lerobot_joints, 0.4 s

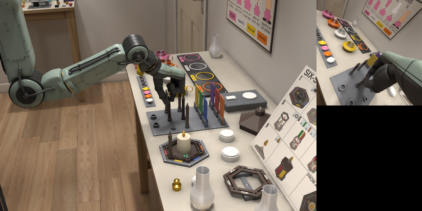R joints 15 -4 116 18 -75 -25, 543 -45 946, 7 1 -100, 98 19 7, 0, tips 19 43 148, 22 68 150, 8 53 85, -13 49 75. Torso joints 767. Base. Camera 20 -1108 1556, 36 80 -47, 90 -43 -3
{"j1.pos": 15.3, "j2.pos": -3.6, "j3.pos": 115.6, "j4.pos": 17.6, "j5.pos": -74.8, "j6.pos": -25.4, "grip.pos": 0, "thumb_x.pos": 19.4, "thumb_y.pos": 42.6, "thumb_z.pos": 148.4, "index_x.pos": 22.2, "index_y.pos": 68.1, "index_z.pos": 150.3, "middle_x.pos": 8.0, "middle_y.pos": 52.9, "middle_z.pos": 84.9, "ring_x.pos": -13.4, "ring_y.pos": 48.6, "ring_z.pos": 75.0, "t1.pos": 767.0, "forward.pos": 0.0, "left.pos": 0.0, "turn_left.pos": 0.0}

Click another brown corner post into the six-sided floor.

{"j1.pos": 16.2, "j2.pos": -1.1, "j3.pos": 124.6, "j4.pos": 14.1, "j5.pos": -84.5, "j6.pos": -18.3, "grip.pos": 0, "thumb_x.pos": 20.3, "thumb_y.pos": 51.8, "thumb_z.pos": 145.8, "index_x.pos": 23.6, "index_y.pos": 58.8, "index_z.pos": 147.3, "middle_x.pos": 8.0, "middle_y.pos": 53.0, "middle_z.pos": 79.4, "ring_x.pos": -13.4, "ring_y.pos": 49.7, "ring_z.pos": 70.1, "t1.pos": 767.0, "forward.pos": 0.0, "left.pos": 0.0, "turn_left.pos": 0.0}
